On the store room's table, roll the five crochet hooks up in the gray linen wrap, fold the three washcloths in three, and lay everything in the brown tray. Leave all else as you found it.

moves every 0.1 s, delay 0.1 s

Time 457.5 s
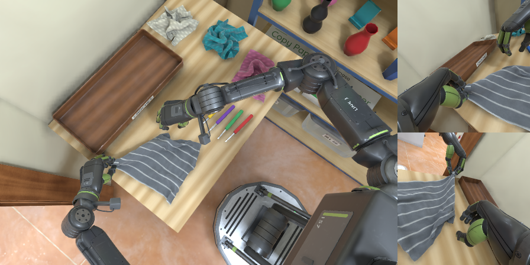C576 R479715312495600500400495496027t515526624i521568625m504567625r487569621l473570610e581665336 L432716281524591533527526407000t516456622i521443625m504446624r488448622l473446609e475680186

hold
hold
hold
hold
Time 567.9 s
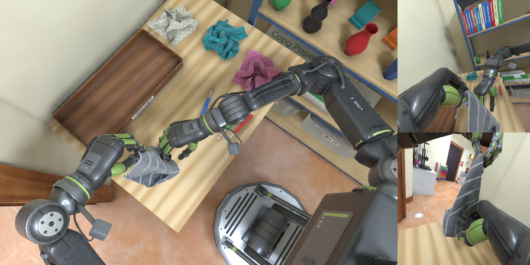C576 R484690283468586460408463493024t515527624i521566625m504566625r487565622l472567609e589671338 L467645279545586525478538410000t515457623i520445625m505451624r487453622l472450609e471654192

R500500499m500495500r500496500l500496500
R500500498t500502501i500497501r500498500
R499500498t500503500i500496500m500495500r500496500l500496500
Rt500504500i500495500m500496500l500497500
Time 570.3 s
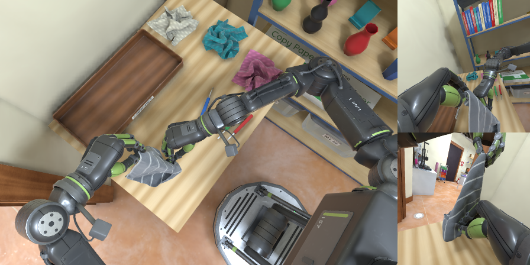C576 R482691283468586460407463493000t514540625i520550625m504547626r487547622l472549609e587672338 L467645279545586525478538410000t515457623i520445625m505451624r487453622l472450609e471654192

hold
hold
hold
hold
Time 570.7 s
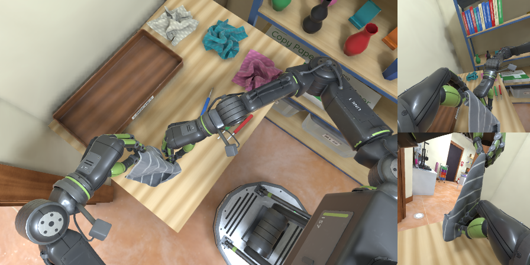C576 R482691283468586460407463493000t514540625i520550625m504547626r487547622l472549609e587672338 L467645279545586525478538410000t515457623i520445625m505451624r487453622l472450609e471654192

hold
R503500501
R505501503
R507501505499500500500
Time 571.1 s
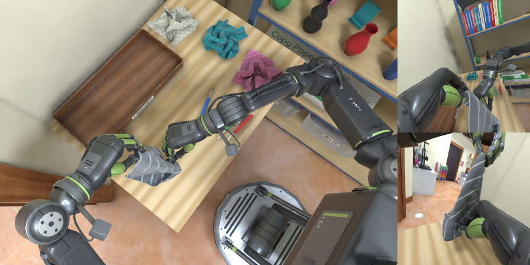C576 R483691283468586460407463493000t514540625i520550625m504547626r487547622l472549609e588672338 L467645279545586525478538410000t515457623i520445625m505451624r487453622l472450609e471654192

R509501505
R510501506
R511502507499500500500
R511502508
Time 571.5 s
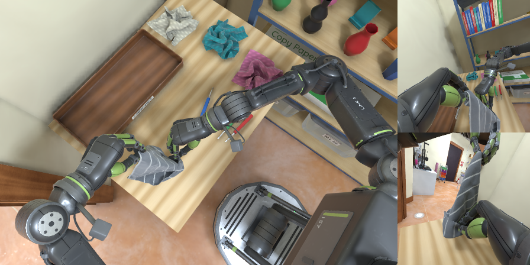C576 R487692286468586459407463494000t514540625i520550625m504547626r487547622l472549609e593672339 L467645279545586525478538410000t515457623i520445625m505451624r487453622l472450609e471654192

R512503508499501500500
R512503508499501500500
R513502508
R513502508499500500500
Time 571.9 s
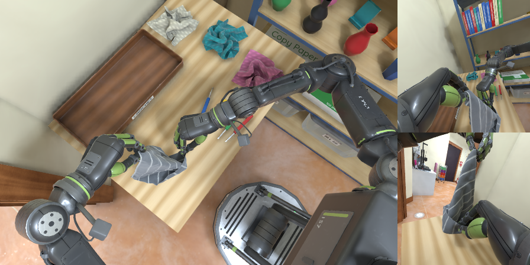C576 R492694290468585458407463495000t514540625i520550625m504547626r487547622l472549609e599673341 L467645279545586525478538410000t515457623i520445625m505451624r487453622l472450609e471654192

R513503508498500500500
R512503508
R512502508499501500500
R511502508
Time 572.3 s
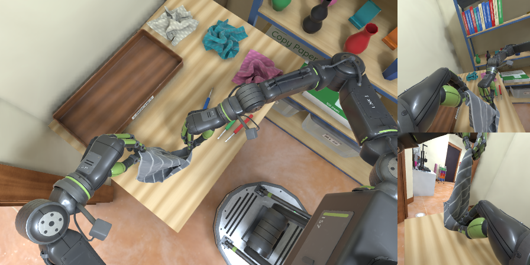C576 R496695293468584457407462496000t514540625i520550625m504547626r487547622l472549609e604673341 L468645279545586525478538410000t515457623i520445625m505451624r487453622l472450609e471654192

R510502507499500500500
R510502506
R509501505499500500500
R507501504
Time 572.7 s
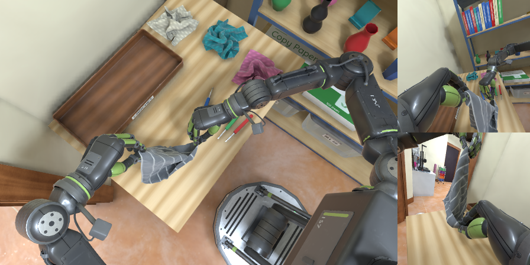C576 R501696297468584456407462497000t514540625i520550625m504547626r487547622l472549609e611673342 L468645279545586525478538410000t515457623i520445625m505451624r487453622l472450609e471654192

R506501503
hold
hold
hold
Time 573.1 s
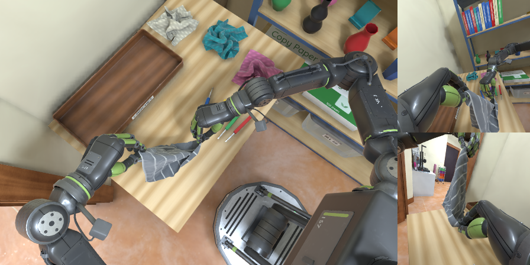C576 R502697298468583455407462497000t514540625i520550625m504547626r487547622l472549609e612673342 L468645279545586525478538410000t515457623i520445625m505451624r487453622l472450609e471654192

hold
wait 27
R502500501
R504502502
R505503503e505497501
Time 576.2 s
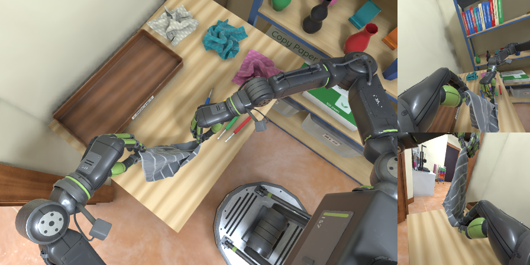C576 R502697298468583455407463497000t514540625i520550625m504547626r487547622l472549609e613673342 L468645279545586525478538410000t515457623i520445625m505451624r487453622l472450609e471654192

R506504503
R507504504
R507505504
R507505504
